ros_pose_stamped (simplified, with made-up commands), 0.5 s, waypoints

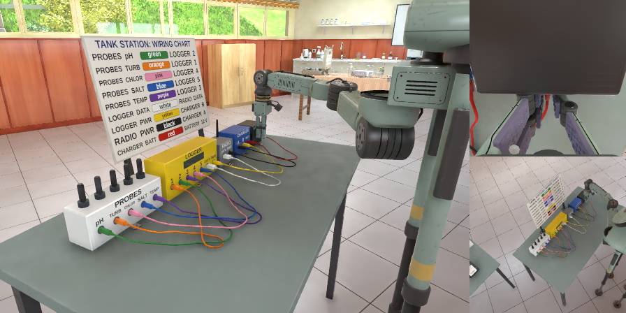R 731 -434 52, 1 0 -100, 1 -100 0, 11. Base. Camera 199 833 436, 44 -83 -34, -88 -47 0
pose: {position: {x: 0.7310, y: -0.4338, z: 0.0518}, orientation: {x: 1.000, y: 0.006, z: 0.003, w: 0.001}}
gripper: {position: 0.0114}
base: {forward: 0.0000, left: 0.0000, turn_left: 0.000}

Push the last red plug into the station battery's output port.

pose: {position: {x: 0.7296, y: -0.4334, z: 0.0528}, orientation: {x: 1.000, y: 0.006, z: 0.001, w: -0.003}}
gripper: {position: 0.0246}
base: {forward: -0.0004, left: 0.0001, turn_left: -0.001}
